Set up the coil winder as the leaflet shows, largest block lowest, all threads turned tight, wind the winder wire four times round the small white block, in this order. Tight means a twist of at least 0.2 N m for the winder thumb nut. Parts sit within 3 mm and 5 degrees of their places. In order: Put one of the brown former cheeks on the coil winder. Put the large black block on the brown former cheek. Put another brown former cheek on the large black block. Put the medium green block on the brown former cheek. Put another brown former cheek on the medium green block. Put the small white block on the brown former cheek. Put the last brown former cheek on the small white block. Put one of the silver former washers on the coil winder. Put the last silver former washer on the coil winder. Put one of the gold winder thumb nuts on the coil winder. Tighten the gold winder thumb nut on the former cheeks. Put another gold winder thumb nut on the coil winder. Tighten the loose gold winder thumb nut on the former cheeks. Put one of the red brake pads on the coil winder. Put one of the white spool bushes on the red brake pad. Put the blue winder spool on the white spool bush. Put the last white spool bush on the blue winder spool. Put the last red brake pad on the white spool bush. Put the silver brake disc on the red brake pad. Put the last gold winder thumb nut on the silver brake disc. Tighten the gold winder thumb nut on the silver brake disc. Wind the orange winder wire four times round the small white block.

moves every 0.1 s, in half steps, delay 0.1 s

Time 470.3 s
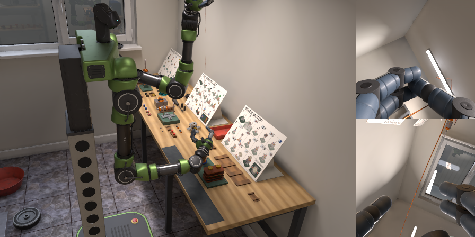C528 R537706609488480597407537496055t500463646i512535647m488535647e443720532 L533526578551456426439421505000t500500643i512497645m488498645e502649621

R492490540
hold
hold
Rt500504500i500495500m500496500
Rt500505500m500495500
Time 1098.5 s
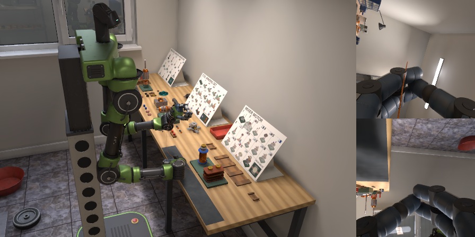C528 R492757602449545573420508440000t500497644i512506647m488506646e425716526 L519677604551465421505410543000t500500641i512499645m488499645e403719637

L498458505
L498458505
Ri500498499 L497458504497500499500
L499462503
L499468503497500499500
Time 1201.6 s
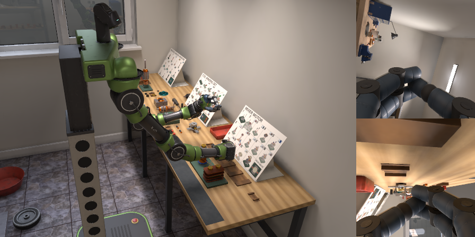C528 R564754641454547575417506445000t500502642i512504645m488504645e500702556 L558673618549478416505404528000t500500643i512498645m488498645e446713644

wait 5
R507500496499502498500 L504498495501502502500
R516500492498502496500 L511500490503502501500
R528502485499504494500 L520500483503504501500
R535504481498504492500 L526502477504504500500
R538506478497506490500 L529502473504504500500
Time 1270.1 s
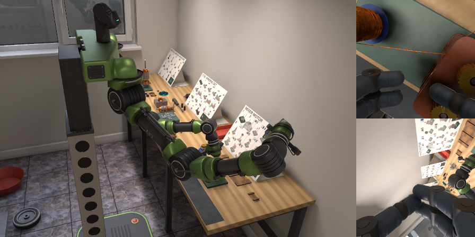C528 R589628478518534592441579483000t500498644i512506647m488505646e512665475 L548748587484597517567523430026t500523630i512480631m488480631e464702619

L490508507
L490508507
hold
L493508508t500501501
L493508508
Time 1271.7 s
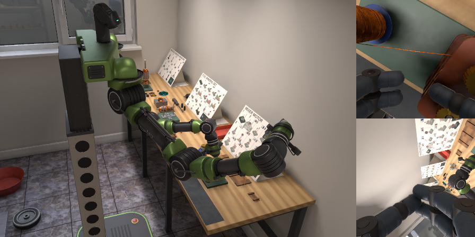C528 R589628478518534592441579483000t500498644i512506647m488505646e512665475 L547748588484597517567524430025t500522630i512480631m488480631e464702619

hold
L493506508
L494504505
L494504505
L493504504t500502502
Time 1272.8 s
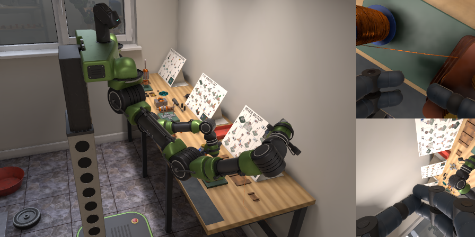C528 R589628478518534592441579483000t500498644i512506647m488505646e512665475 L546749589483597517567524430023t500520629i512480631m488480631e463703620

L496498502500500500500t500505502
L494496505
L492488506
L494478505
L496466502
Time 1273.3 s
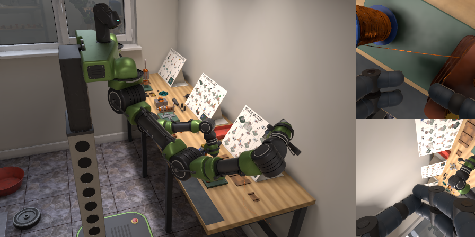C528 R589628478518534592441579483000t500498644i512506647m488505646e512665475 L546748589484597517567524430026t500523630i512480631m488480631e462704620

L498460501t500498499
L498464501
L496476502t500497499
hold
hold
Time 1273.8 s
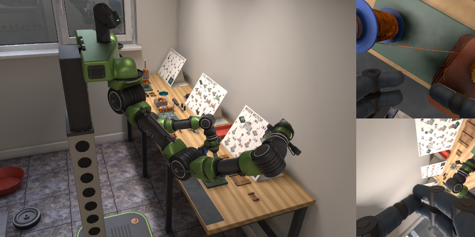C528 R589628478518534592441579483000t500498644i512506647m488505646e512665475 L546742590484597517567524430026t500523630i512480631m488480631e463703620

hold
L498478501
L498456501
L501432502
L505422504t500504500i500496500m500496500
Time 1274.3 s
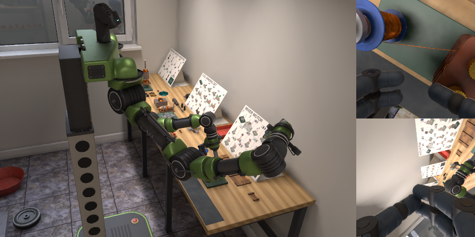C528 R589628478518534592441579483000t500498644i512506647m488505646e512665475 L546738590483597517567524430025t500522630i512480631m488480631e464702620

L510426506496502493500t500512500i500488500m500488500
L515438508491506482500t500520512i500480512m500480512
L523452509483510473500t500521515i500478515m500478515
L526460511480512466500t500527513i500476513m500477513
L532464513478512462500t500523506i500480506m500480506
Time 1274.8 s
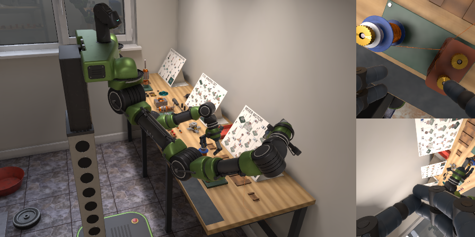C528 R589628478518534592441579483000t500498644i512506647m488505646e512665475 L549725591494599512566513426068t500543642i512458643m488458643e465701620

L534466514476512458500t500517502i500486502m500485502
L539468514476512458500t500509500i500489500m500489500
L539468514476514458500
L540468515476512458500i500496500
L540468515476512458500m500498500
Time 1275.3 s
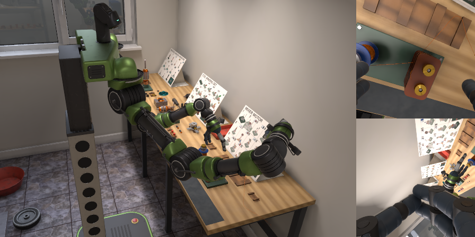C528 R589628478518534592441579483000t500498644i512506647m488505646e512665475 L558719592522598495559483421109t500564646i512438646m488438647e460706626

L540470515476512458500
L540470515478512457500
L537472514479512459500
L534474514479512464500
L526478511482510471500
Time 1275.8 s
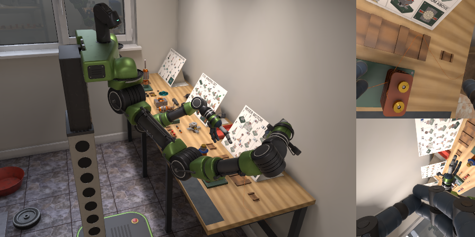C528 R589628478518534592441579483000t500498644i512506647m488505646e512665475 L567713595547585477543455421110t500564646i512437647m488437647e456709631

L519484510486506478500
L510488506493502486500
hold
L498496501498500496500
L498498501
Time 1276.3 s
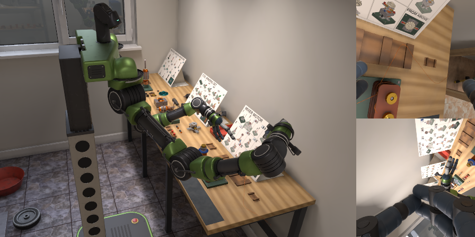C528 R589628478518534592441579483000t500498644i512506647m488505646e512665475 L571710596556577469534445424110t500564646i512437647m488437647e454710634

hold
hold
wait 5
L499516498505506504500t500492500i500508500m500508500
L503536496508510511500t500488500i500512500m500512500
L508558494511514517500t500488500i500512500m500512500
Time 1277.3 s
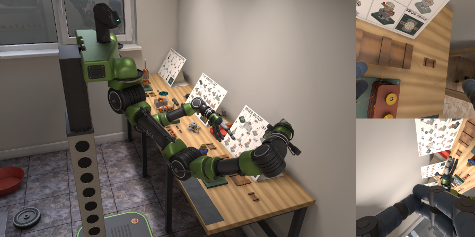C528 R589628478518534592441579483000t500498644i512506647m488505646e512665475 L571710596556577469534445424108t500563646i512438647m488438647e454710634

L511570494513516520500t500488500i500512500m500512500
L512578493514516522500t500498500i500502500m500502500
L511578494517516523500t500490500i500508500m500508500
L508576494516516521500t500495499i500505499m500505499
L508572494515516519500
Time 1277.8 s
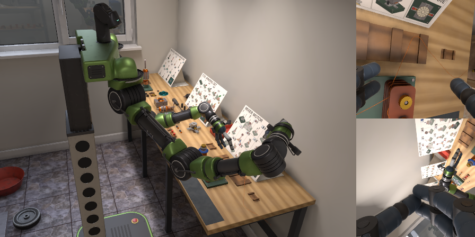C528 R589628478518534592441579483000t500498644i512506647m488505646e512665475 L573724594541586471532457416080t500549646i512452647m488452647e461706633

L506566495509510513500t500494500i500505500m500505500
L503562496505506509500t500500499i500500499m500501499
L500558496503502505500
L500558496
L500558496504500503500m500499500
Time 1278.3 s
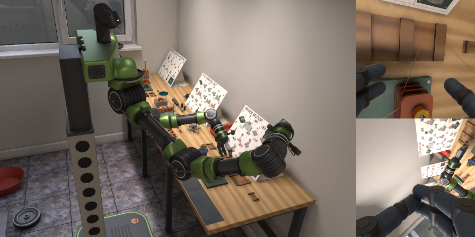C528 R589628478518534592441579483000t500498644i512506647m488505646e512665475 L574739593531592475530466411068t500543644i512458645m488458645e466703632

L500556496
L500552491503502501500
L502546486503504501500
L505532475504508498500
L506518465505512497500
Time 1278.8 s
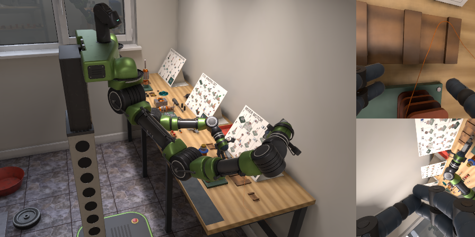C528 R589628478518534592441579483000t500498644i512506647m488505646e512665475 L575750591529593476529468410070t500544644i512457645m488457645e467702631

L507508458504514495500
L508504455504516495500
L508504455504516495500
L508502455504516495500
L505502461506518495500
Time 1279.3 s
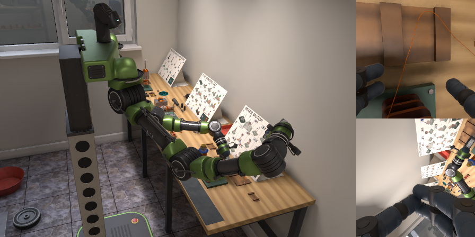C528 R589628478518534592441579483000t500498644i512506647m488505646e512665475 L577753583529593477520470407070t500544644i512457645m488457645e472697627

L502500465507522492500
L498502465511528490500
L498502465511534487500
L496504462513538486500
L495504460514542484500
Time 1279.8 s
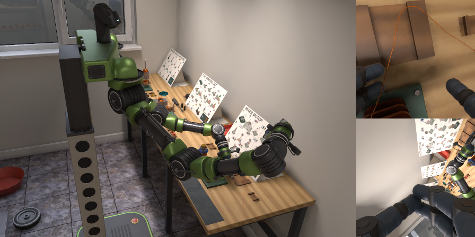C528 R589628478518534592441579483000t500498644i512506647m488505646e512665475 L578754575530593477503475403070t500544644i512457645m488457645e477693624

L490504460516544483500
L487504462517544484500
L481504465518544486500
L478504466519544488500
L475506470520544487500
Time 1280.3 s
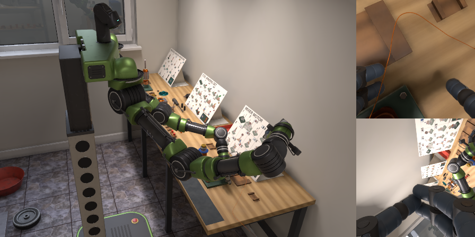C528 R589628478518534592441579483000t500498644i512506647m488505646e512665475 L577756567534591478472487405070t500544644i512457645m488457645e481687619

L473504471520544487500
L471506475520544487500
L467504476519544488500
L462504479518542491500
L459504483519538492500
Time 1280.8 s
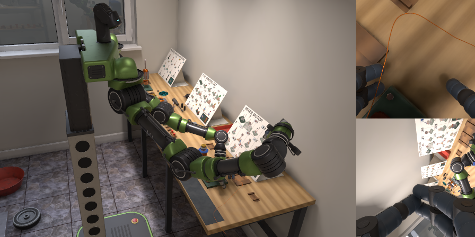C528 R589628478518534592441579483000t500498644i512506647m488505646e512665475 L572757561535591480443504418070t500544644i512457645m488457645e482684614

L455502487518536495500
L452502491518536495500
L452502494516534496500
L450502495516534496500
L454500495514530497500
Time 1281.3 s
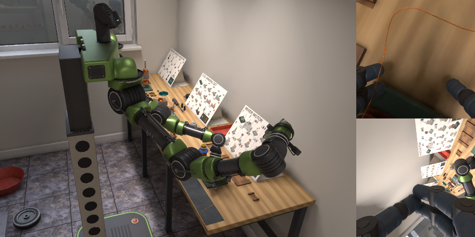C528 R589628478518534592441579483000t500498644i512506647m488505646e512665475 L564758559535592482424516437070t500544644i512457645m488457645e478687611

L457500495512526498500
L459500495508520498500
L457500495507514501500
L457500495507512501500
L457498495507510501500
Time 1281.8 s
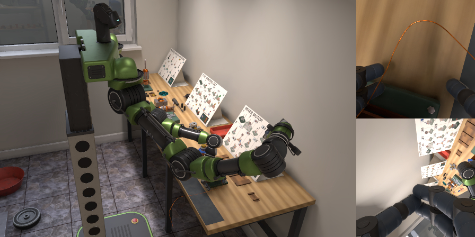C528 R589628478518534592441579483000t500498644i512506647m488505646e512665475 L555759557533593483415522452070t500544644i512457645m488457645e473692610

L456498494506510499500
L456498494506510499500
L457498495506510499500
L460498496507510501500
L471498497
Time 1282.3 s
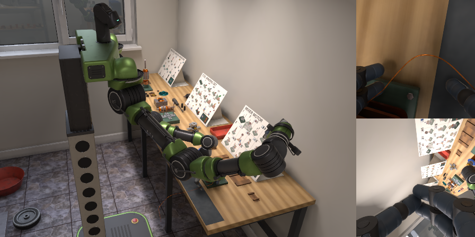C528 R589628478518534592441579483000t500498644i512506647m488505646e512665475 L547759556532594485412524460070t500544644i512457645m488457645e467697610

hold
hold
hold
hold
hold
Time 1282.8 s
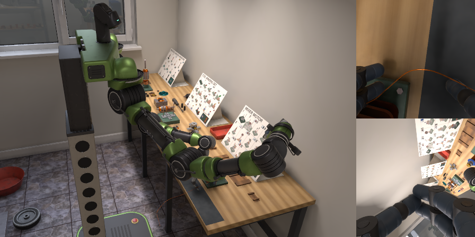C528 R589628478518534592441579483000t500498644i512506647m488505646e512665475 L544759556531594486410524463070t500544644i512457645m488457645e465699610

hold
hold
hold
hold
hold
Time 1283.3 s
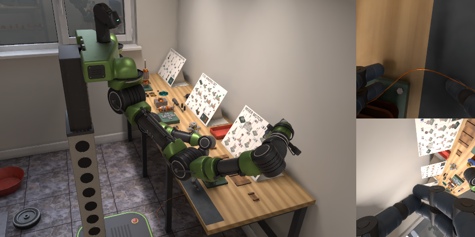C528 R589628478518534592441579483000t500498644i512506647m488505646e512665475 L544759556531594486410524463070t500544644i512457645m488457645e465698610

hold
hold
L501496502t500503501i500498501m500498501
L508496503t500511501i500490501m500489501
L514494504t500518501i500482501m500482501
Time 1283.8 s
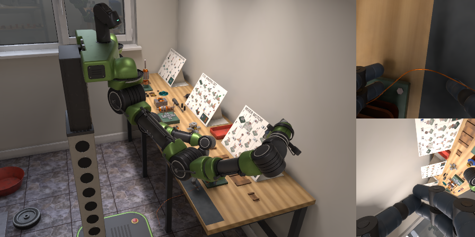C528 R589628478518534592441579483000t500498644i512506647m488505646e512665475 L544759556531594486410524463073t500545645i512455645m488456646e465698610

L514494504t500521501i500478501m500480501
L514492504i500485501
L514492504t500511500i500489500m500489500
L514490504
L514492504
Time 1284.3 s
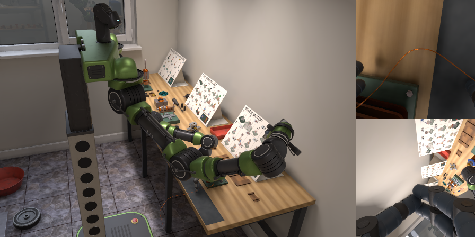C528 R589628478518534592441579483000t500498644i512506647m488505646e512665475 L548758556531594486410524463121t500569646i512431647m488432647e468696610

hold
hold
hold
hold
hold
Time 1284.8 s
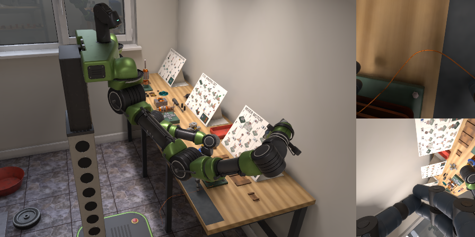C528 R589628478518534592441579483000t500498644i512506647m488505646e512665475 L549757557531594486410524463125t500571646i512429647m488430647e470695609

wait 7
L498480501
L496462502
L496446502
L496442502
L497438504497496499500
L496436505494490497500
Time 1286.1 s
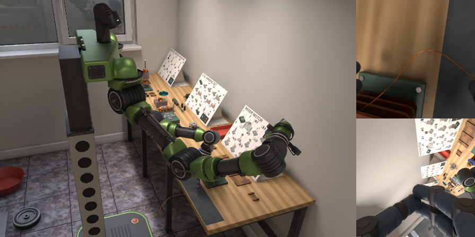C528 R589628478518534592441579483000t500498644i512506647m488505646e512665475 L549750557531594486410524463125t500571646i512429647m488430647e469695609

L496424509487478493500
L493414513482470491500
L491400518477464491500
L488392524473462492500
L485384531470460495500
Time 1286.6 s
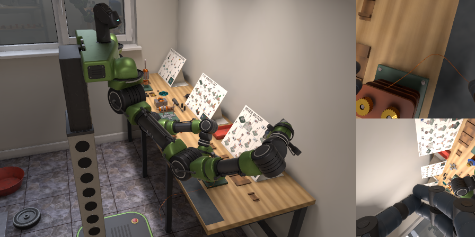C528 R589628478518534592441579483000t500498644i512506647m488505646e512665475 L549735558537591483418524448125t500571646i512429647m488430647e465699613

L481378537469462496500
L479372545468462499500
L475370547466464500500
L474370550466464500500
L474370550466464500500
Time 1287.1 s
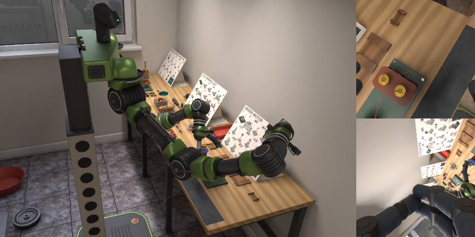C528 R589628478518534592441579483000t500498644i512506647m488505646e512665475 L546710565545586475436512424125t500571646i512429647m488430647e461704619

L475374547468466499500
L478384543470468500500
L480406535475474500500
L485430528481480499500
L490458516488488499500
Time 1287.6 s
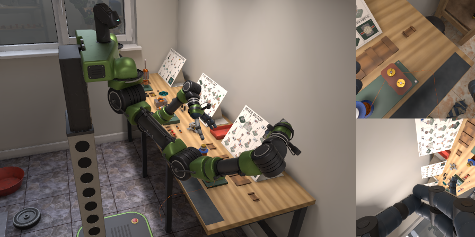C528 R589628478518534592441579483000t500498644i512506647m488505646e512665475 L542686574552579469456494411125t500571646i512429647m488430647e462704624

hold
hold
hold
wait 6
Rt500493501i500504500m500505500
Rt500480502i500517501m500517501
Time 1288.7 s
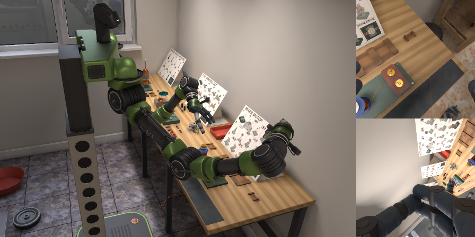C528 R589628478518534592441579483000t500498644i512506647m488505646e512665475 L541681576554578468460489409125t500571646i512429647m488430647e462704625

Rt500475502i500522501m500522501
Rt500475500i500519500m500520500
Ri500515499m500515499
Ri500509499
Rm500505500
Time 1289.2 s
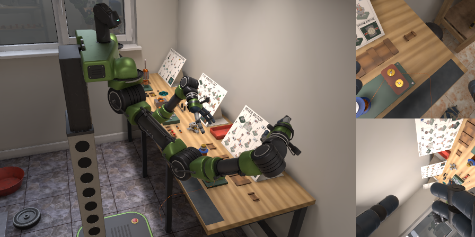C528 R589628478518534592441579483041t500469645i512527647m488528647e512665475 L541681576554578468460489409125t500571646i512429647m488430647e462704625

hold
hold
hold
hold
hold
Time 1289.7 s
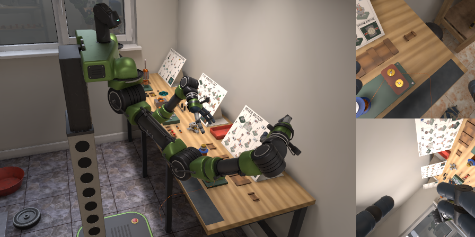C528 R589628478518534592441579483049t500466645i512533647m488533647e512665475 L541681576554578468460489409125t500571646i512429647m488430647e462704625

hold
hold
hold
hold
hold
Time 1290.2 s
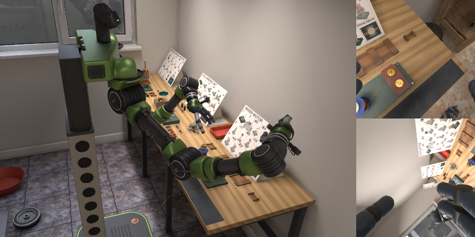C528 R589628478518534592441579483049t500466645i512533647m488533647e512665475 L541681576554578468460489409125t500571646i512429647m488430647e462704625

done
